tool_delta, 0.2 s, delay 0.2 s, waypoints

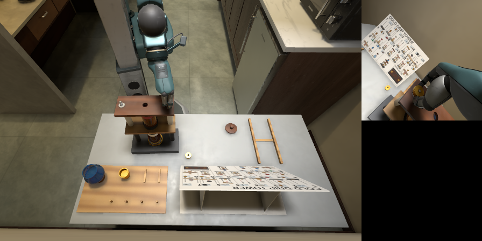R -45 463 366, 0 100 0, 16 0 -99, 14, tips 12 27 124, 16 66 125, 7 45 69. Base. Camera 787, 0 85 53, 100 1 0

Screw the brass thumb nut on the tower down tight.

R500500500500500499505t504497499i499504499m500500500 B500500501
